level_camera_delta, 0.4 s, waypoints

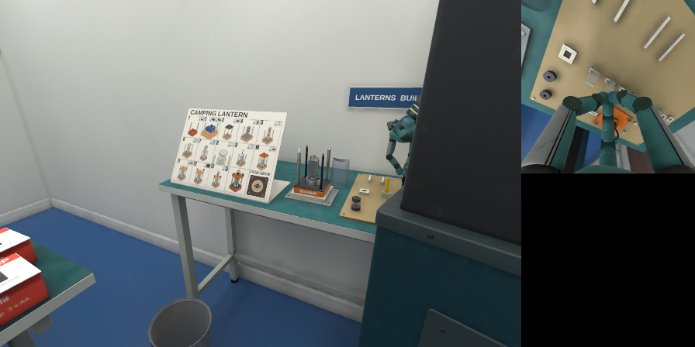R 421 273 723, 2 100 -2, 92 -2 -39, 0, tips 0 -7 152, 7 4 152, -7 4 152. Base. Camera 370, -1 35 94, 100 2 0

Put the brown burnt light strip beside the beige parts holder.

R500502500t500506496i491495494m508495495 B500500500
